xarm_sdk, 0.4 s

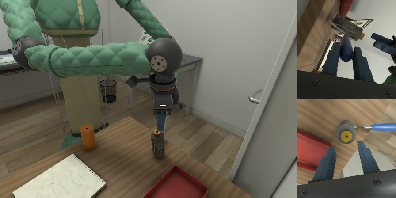R 898 149 167, -9 8 -99, -88 46 12, 38. L 768 253 77, 77 -62 -12, 21 7 98, 23. Base. Camera 1246 -83 472, -77 42 -48, 46 89 3
right.set_servo_cartesian([898.0, 149.2, 167.1, 173.1, 1.8, -117.9])
right.set_gripper_position(297)
left.set_servo_cartesian([768.1, 252.7, 76.9, 97.0, 10.6, 52.4])
left.set_gripper_position(178)
base.move(0.0, 0.0, 0.0)

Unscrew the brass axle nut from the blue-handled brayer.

right.set_servo_cartesian([890.4, 145.9, 138.9, 175.0, 5.9, -118.4])
right.set_gripper_position(274)
left.set_servo_cartesian([767.8, 252.1, 76.4, 97.4, 10.7, 52.4])
left.set_gripper_position(106)
